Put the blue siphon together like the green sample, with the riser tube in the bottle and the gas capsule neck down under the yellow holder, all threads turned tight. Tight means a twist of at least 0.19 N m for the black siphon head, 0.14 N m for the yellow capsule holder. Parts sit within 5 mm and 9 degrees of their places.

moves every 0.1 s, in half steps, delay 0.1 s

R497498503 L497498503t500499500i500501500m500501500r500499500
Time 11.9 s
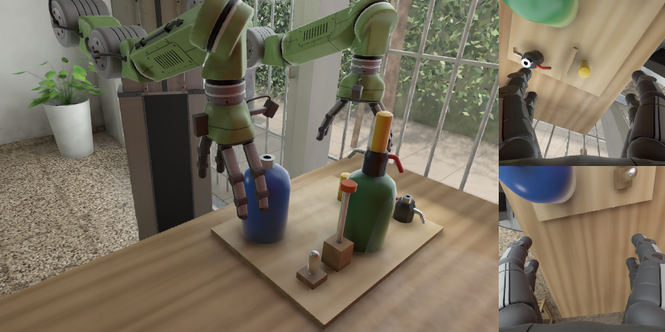C527 R494574378504600502551500414126t518426647i518574647m482574647r482426647e438528429 L563574436500600498410501544126t518574647i518426647m482426647r482574647e505532485

R490496501497496497500t500506500i500494500m500494500r500506500 L496492498501498499500t500494500i500506500m500506500r500494500
R480492497493488496500t500512500i500489500m500489500r500511500 L492480491501496499500t500488500i500512500m500512500r500488500
R462484492486472494500i500489500m500489500r500511500 L478464480502498496500t500489500i500512500m500512500r500488500
R442476489476454490500t500509499i500489499m500489499r500511499 L464448468503502494500t500491500i500511500m500511500r500489500e500488486
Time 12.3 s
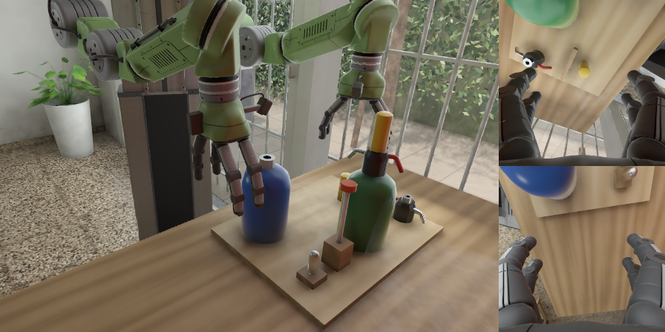C527 R491572376507600497560493420111t518437647i518564647m482564647r482436647e434531432 L561570433502600499410502543111t518563647i518437647m482437647r482563647e505530484

R424468481468436489500t500506500i500489500m500489500r500511500e466520522 L447444456502518496500t500494500i500511500m500511500r500489500e499488484
R410462475458422493500t500505500i500489500m500489500r500511500 L429450446499540496500t500495500i500511500m500511500r500489500e492484486
R403462471448414497500t500506500i500488500m500488500r500512500 L415466443497562497500t500495500i500511500m500511500r500489500e488492490
R402462469443414504500t500507500i500489500m500489500r500511500e424530562 L409484446496582501500t500493500i500511500m500511500r500489500
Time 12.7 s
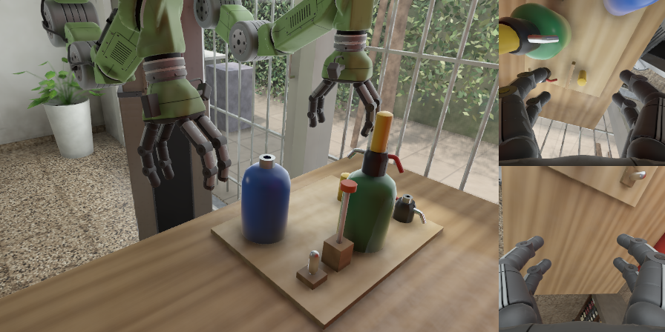C527 R472564370521594474591471470091t518444647i518551647m482551647r482449647e418538443 L546560422505600498426505567091t518556647i518449647m482449647r482551647e503528481

R402462469439416511500t500508500i500496500m500496500r500504500e431526563 L411496447494596503500t500492500i500504500m500504500r500496500
R405464469436422514500t500508500i500496500m500496500r500504500e435522568 L414504447493602501500t500492500i500504500m500504500r500496500e490510493
R411468474437434516500t500508500e448522564 L419508447494604500500t500492500i500502500m500502500r500498500e493512484
R423472477446448516500t500501500i500492499m500492499r500508499 L425504447496606498500t500497500i500512499m500512499r500488499
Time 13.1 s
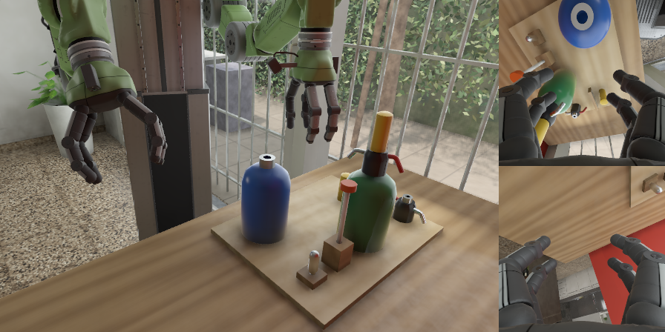C527 R452556363536579450591482538075t518454647i518545647m482545647r482455647e404544457 L527560409501600492492508599075t518547647i518455647m482455647r482545647e500529480

R441480484457464513500t500509500i500478497m500478497r500522497 L429496443497606497500t500501500i500502500m500502500r500498500
R462490489472478508500t500502500i500499500m500499500r500501500 L435486435502602496500t500498500
R479496495484490504500i500505501m500505501r500495501 L445476434506592494500
L456468437507580496500
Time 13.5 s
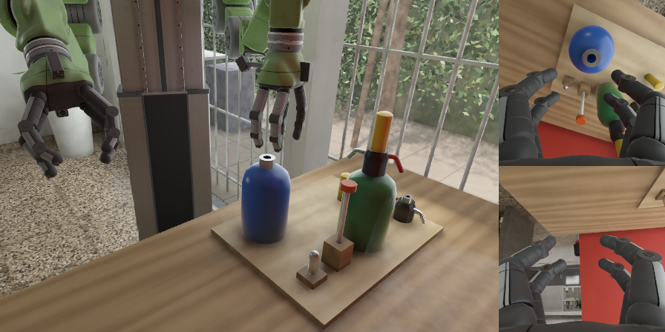C527 R443553360542568440582500557063t518458647i518537646m482537646r482463646e401549462 L513558396499600495564505577070t518544647i518458647m482458647r482542647e499522470

Ri500506500m500506500r500494500e501502499 L469468450507560496500e497472436
L481474468506538497500
L489484486503518500500
L497492497500506500500
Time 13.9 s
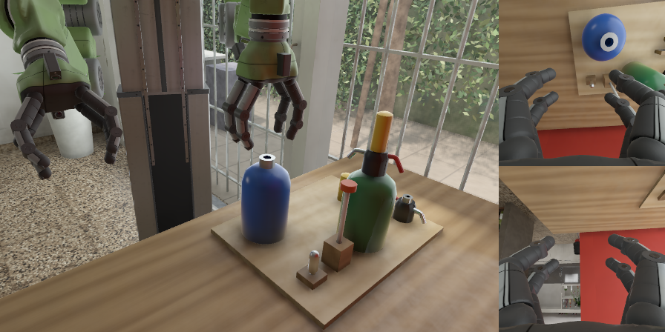C527 R443553360542568440582500557070t518457647i518543647m482543647r482457647e401549462 L508553387500600500585500552070t518543647i518458647m482458647r482542647e499516459

hold
hold
R500498500
hold
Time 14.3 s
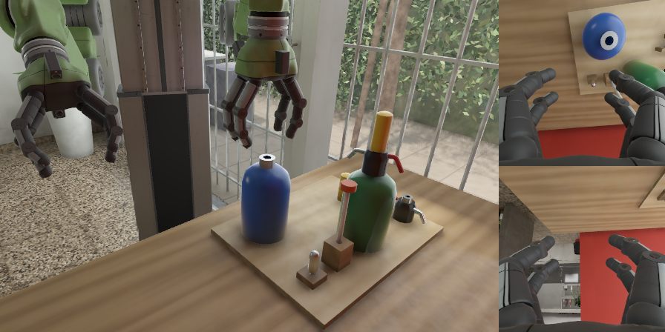C527 R443553360542568440582500557070t518457647i518543647m482543647r482457647e401549462 L508553387500600500585500552070t518543647i518458647m482458647r482542647e499516459

hold
hold
R498496504
hold
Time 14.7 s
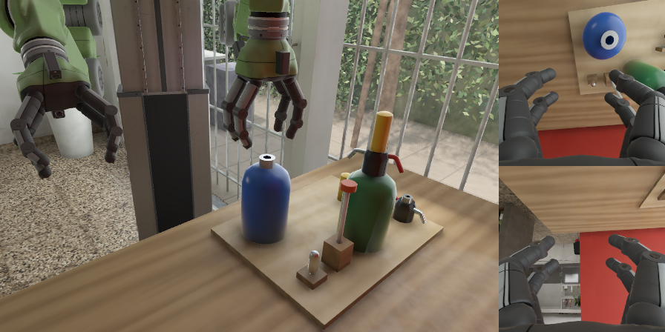C527 R443553360542568440582500557070t518457647i518543647m482543647r482457647e401549462 L508553387500600500585500552070t518543647i518458647m482458647r482542647e499516459

hold
hold
B500501502
B497507511
L500498503 B493518527
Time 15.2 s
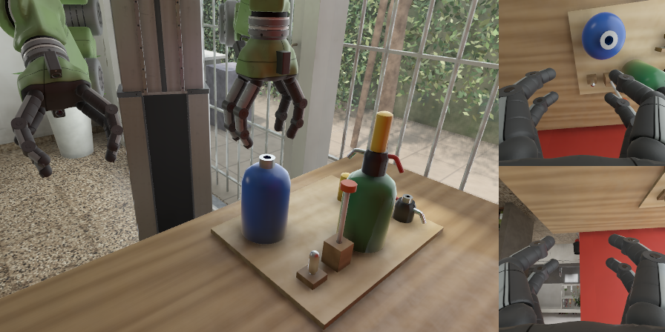C527 R445553360543568441581499558070t518457647i518543647m482543647r482457647e402549462 L510553388500600500585499553070t518543647i518458647m482458647r482542647e501516461

B489530543
B485538555
B483543562
B483543564
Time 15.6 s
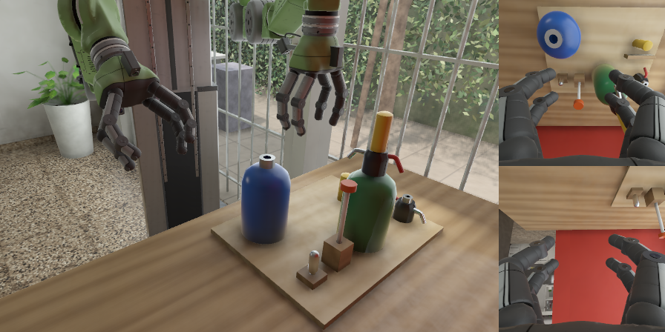C527 R481552373552568448571500570070t518457647i518543646m482543647r482457647e422549467 L541553411500600500575500566070t518543647i518458647m482458647r482542647e519516481

B484539559
B487533549
B491523534
B496510517
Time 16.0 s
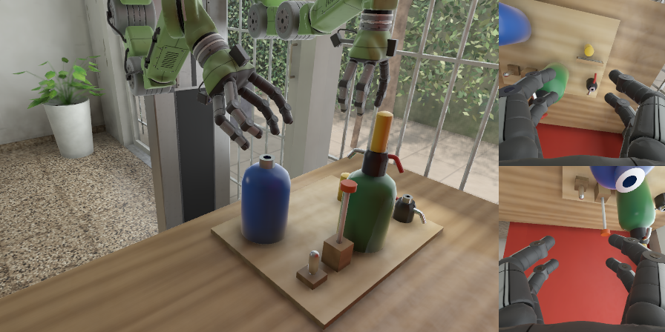C527 R513552391559568456560500580070t518457647i518543646m482543646r482457647e440549474 L566553438500600499564501576070t518543647i518458647m482458647r482542647e534516502

hold
hold
hold
hold
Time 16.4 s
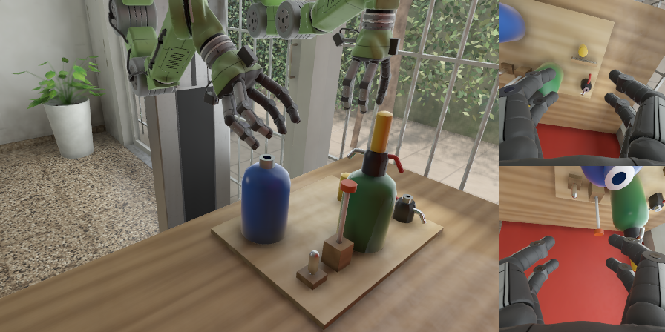C527 R512553390559568457559499581070t518457647i518543646m482543646r482457647e440549473 L565553436500600500564500577070t518543647i518458647m482458647r482542647e534516503

hold
hold
hold
hold
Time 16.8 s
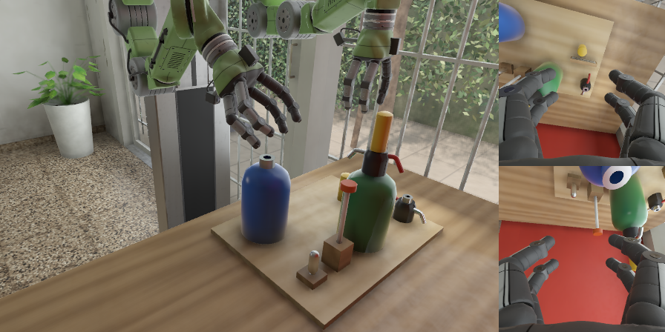C527 R513552391559568457559500581070t518457647i518543646m482543646r482457647e440549474 L566553438500600500564500577070t518543647i518458647m482458647r482542647e534516503

hold
R507508506501500502500 L505510496t500496500i500504500m500504500r500496500
R521518517500500504500t500503500i500497500m500497500r500503500 L516526491t500491500i500509500m500509500r500491500
R536530525t500508500i500492500m500492500r500508500 L530548484t500497499i500505499m500505499r500495499
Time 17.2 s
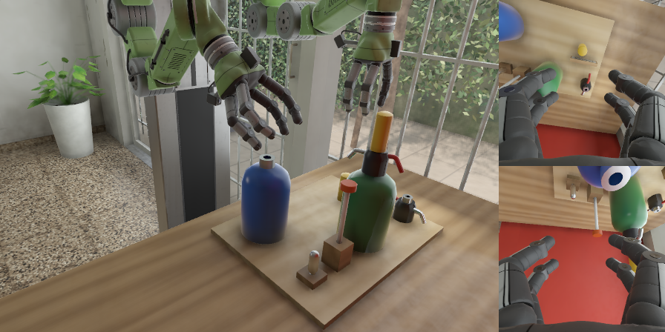C527 R515554392558569457559501581069t518457647i518543646m482543646r482457646e440550474 L567555436500600500564500577063t518539647i518461647m482461647r482539647e535518502

R544540528t500512500i500488500m500488500r500512500e500504504 L543568478t500488498i500518497m500518497r500482497e521534475
R537536523499500498500t500512500i500488500m500488500r500512500e498500505 L554584469t500497500i500503500m500503500r500497500e528536470
R524526518500498496500t500506499i500490499m500490499r500510499 L558594462t500493499i500509499m500509499r500491499
R511512510t500501500i500499500m500499500r500501500 L558598462t500501501i500496501m500496501r500504501
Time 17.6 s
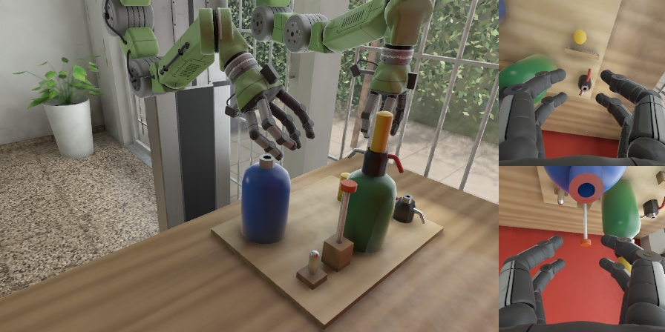C527 R523562397559569457559500581044t518470647i518530646m482530646r482470646e439551476 L578574430499600501564500577046t518532646i518470646m482470646r482530646e541526495

Rt500503499i500496499m500496499r500504499 L558596464
Rt500512497i500485496m500485496r500515496 L555588466
Rt500501500i500499500m500499500r500501500 L547576472
Rt500498501 L533554480
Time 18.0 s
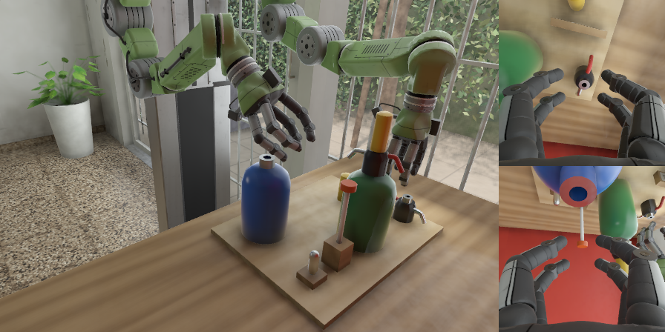C527 R523563397559568457559500581028t518477645i518521644m482521644r482479644e439551476 L590593422499600501564500577049t518533647i518468646m482468646r482532646e549530486

L521534488
Ri500504501m500504501r500496501 L509514496
hold
hold
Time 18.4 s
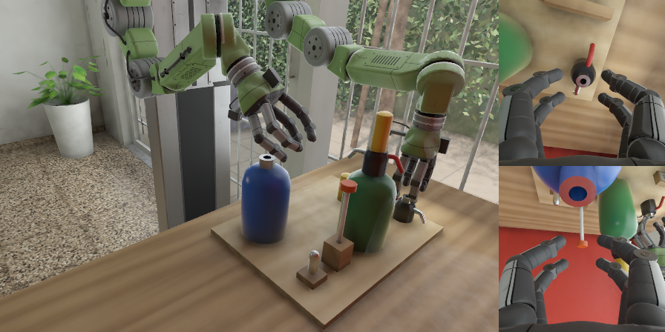C527 R523562397559568457559500581040t518472647i518528646m482528646r482472646e439551476 L593598420500600500564500577049t518533647i518468646m482468646r482532646e551530485

hold
hold
hold
hold
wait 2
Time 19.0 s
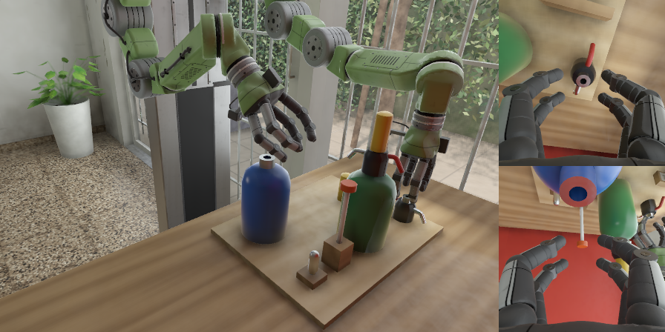C527 R523563397559568457559500581041t518472647i518528646m482528646r482472646e439551476 L593598420500600500564500577049t518533647i518468646m482468646r482532646e551531485

R505500497e503490497 L497504503e501490497
R514504491 L497510503500498500500
R527506481 L499518503
R540512473 L501528502500498500500
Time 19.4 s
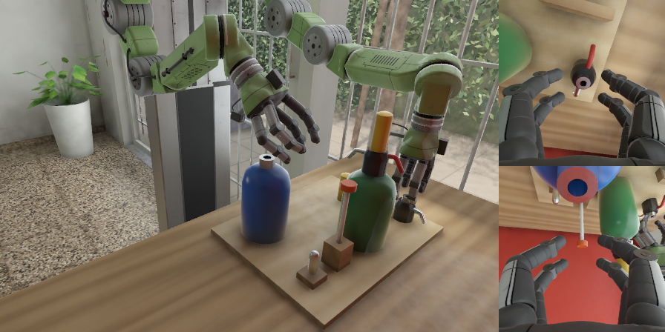C527 R527564395559568457559500581041t518472647i518528646m482528646r482472646e441550474 L593600420500600500563500577049t518533647i518468646m482468646r482532646e551530485

R551514463 L501532502500496500500
R558516458 L499536503
R559516460 L499530503
R552516465e545504459 L497524503t500497500i500502500m500502500r500498500e501500497
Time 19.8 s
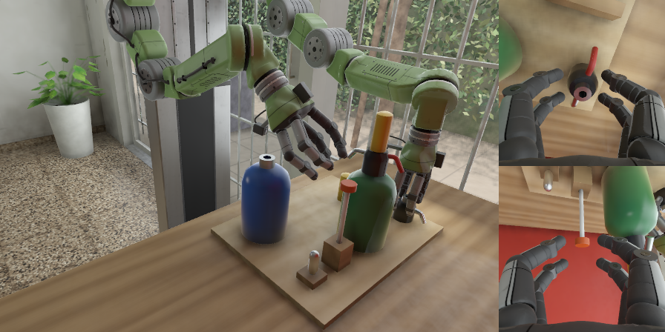C527 R539568385559569457559500581041t518472647i518528646m482528646r482472646e451549465 L593608420500600501562500579049t518533647i518468646m482468646r482532646e552531484

R540512473e525504478 L497516503t500491500i500508500m500508500r500492500e503502497
R528508480t500503500i500498500m500498500r500502500 L497508503t500488500i500512500m500512500r500488500
R516506488t500508500i500492500m500492500r500508500 L498500501t500488500i500511500m500511500r500489500
R506504495t500512500i500488500m500488500r500512500 Lt500496499i500505499m500505499r500495499
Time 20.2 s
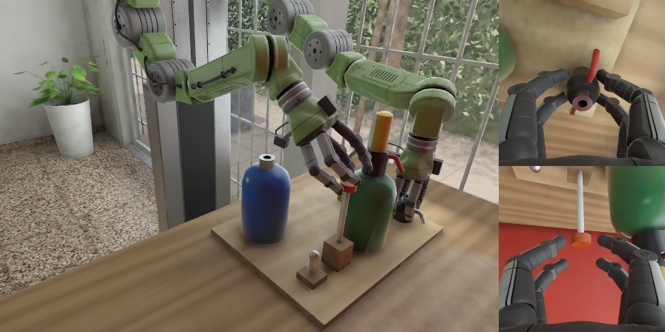C527 R547570380559569457559500581036t518475647i518527646m482527646r482473646e456548459 L593611421500600500562500579030t518522647i518477646m482476647r482523646e552532484

R502502499t500510500i500488500m500488500r500512500 Lt500490496i500514495m500515495r500486495
Rt500506498i500491498m500491498r500509498 Lt500481491i500527488m500528487r500473488
Rt500514494i500479491m500481492r500519492 Lt500476489i500533484m500535483r500467484
Rt500523488i500467482m500472484r500528484
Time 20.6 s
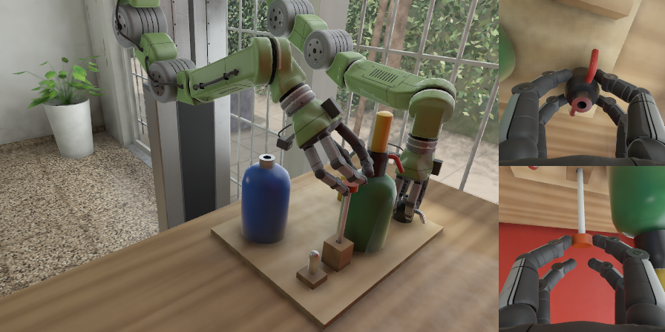C527 R547571380559568457559500581022t518481646i518519647m482512644r482488644e457548459 L593611421500600500562500579024t519520645i518480645m482479645r482521645e552532484

Ri500469484m500477487r500523487 Li500530485m500533484r500468484
Rt500525488i500467483m500482490r500518490
Rt500524489
Rt500525489i500466483m500482491r500518491
R497498503
L497496503
Rt500524490i500467484m500483491
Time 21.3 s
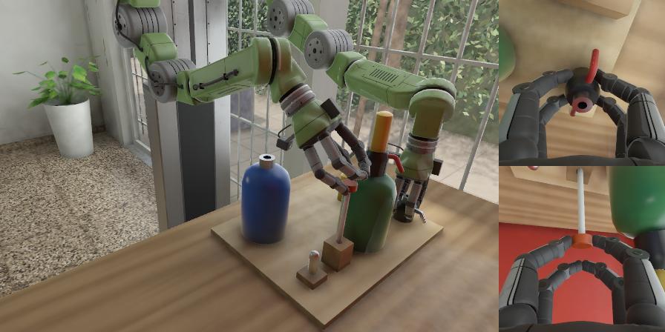C527 R547571380559568457559500581020t518483646i518519646m482505641r482495641e457548459 L593611420500600500562500579023t519519645i518481645m482479645r482521645e552532484

Rt500522490i500469485m500484492r500516492
Rt500521491i500470486m500486493r500514493
Rt500520492i500472488m500487494r500512494
R498492501t500518493i500474489m500490495r500510495
R498482501t500517493i500475490r500509495
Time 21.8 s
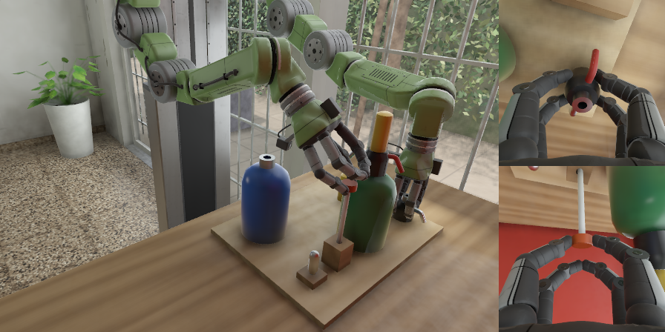C527 R547570380559568457559500581021t518482647i518519646m482506642r482495642e457548459 L593610421500600500562500579023t519519645i518481645m482479645r482521645e552532484

R497464503i500476490m500491496r500508496
R497444503t500516494i500477491m500493497r500507497
R495426504t500515494i500478491
R492412506r500507497
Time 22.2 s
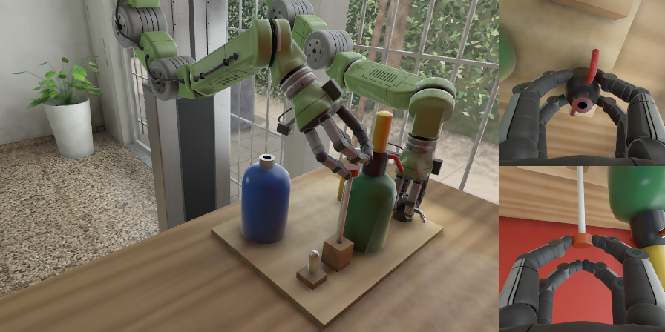C527 R547559381559568457559500581021t518482647i518519646m482506642r482494642e458546458 L593610421500600500562500579023t519519645i518481645m482479645r482521645e552532484

R482404513i500479492m500494497r500506497
R470402521500502500500
R456406529t500514494i500480492 L498496501
R441414540502500499500
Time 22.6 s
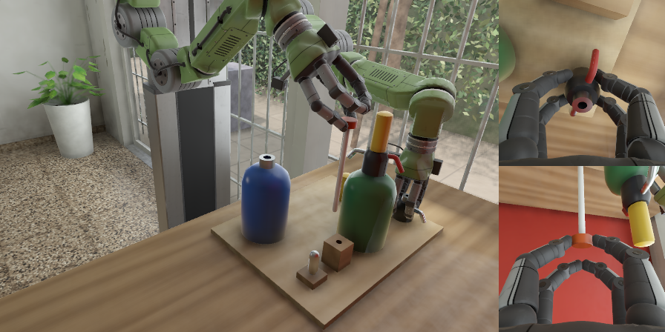C527 R541538385559568457559500580021t518482647i518519646m482506642r482494642e459540457 L593610421500600500562500579023t519519645i518481645m482479645r482521645e552532484

R431422547m500495497
R425432552m500494497e488504503 Le503496497
R422448556
R422468556t500516494i500478491m500493497r500507497
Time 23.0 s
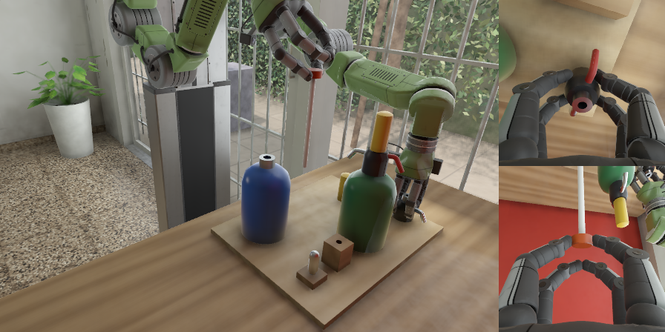C527 R525523396560567457559499581021t518482647i518519646m482506642r482494642e454540459 L593610421500600500562500579023t519519645i518481645m482479645r482521645e552532484

R432486549
R445502539501498502500m500492496r500508496
R465510525 Li501530486m501532484r501467484
R482514513m500493497r500507497 Li501530486m501532484r501467484
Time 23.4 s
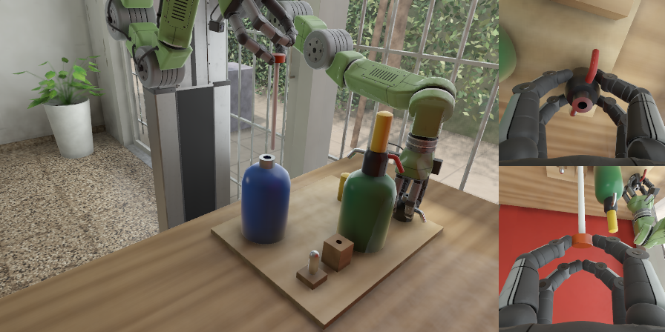C527 R513522404560568457559499581021t518482647i518519646m482506642r482494642e447542466 L593610421500600500562500579023t519519645i518481645m482479645r482521645e552532484

R494510505 Li501530486m501532484r501467484
R498504501501500502500 Li501530486m501532484r501468484
Li501530486m501532484r501468484
Li501530486m501532484r501467484
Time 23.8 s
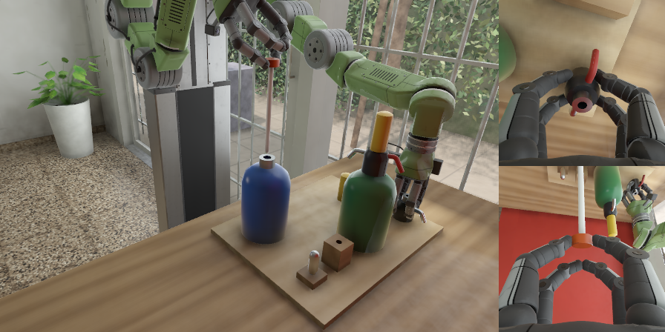C527 R512524404559568458559499581021t518482647i518519646m482506642r482494642e446542467 L593610420500600500562500579023t519519645i518481645m482479645r482521645e552532484

Rt500515494i500479492m500494497r500506497 Li501530486m501532484r501467484
Li501530486m501532484r501467484
R499500503 Li502530486m501532484r501467484
R500502500 Li502530486m502532484r502467484
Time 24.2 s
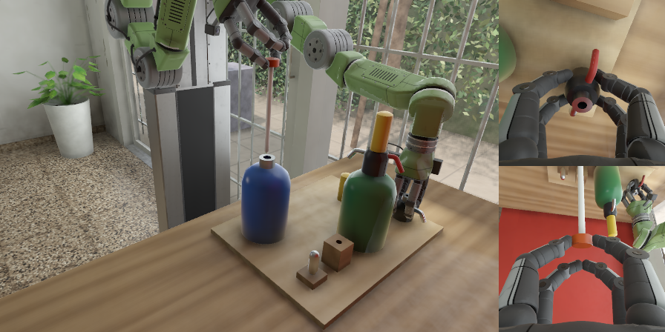C527 R512524404559569458559499581021t518482647i518519646m482506642r482494642e446542467 L593610421500600500562500579023t519519645i518481645m482479645r482521645e552532484

R500506500 Li502530486m502532484r502467484
R498508501 Li502530486m502533484r502467484
R498508501 Lt498479491i502530486m502533484r502467484
R498510501 Li502530486m502533484r502467484
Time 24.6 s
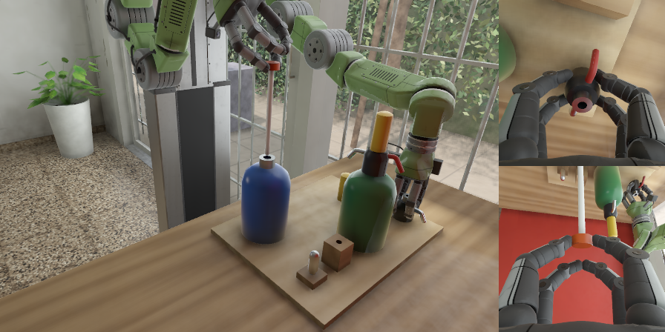C527 R513525404559568458559499581021t518482647i518519646m482506642r482494642e446543468 L593610420500600500562500579023t519520645i518481645m482479645r482521645e552532484

R499510503 Li502530486m502533484r502467484
R497510503 Li502530486m502533484r502468484
R499508503 Li502530486m502533484r502468484
R499504503 Li502529486m502533484r502467484
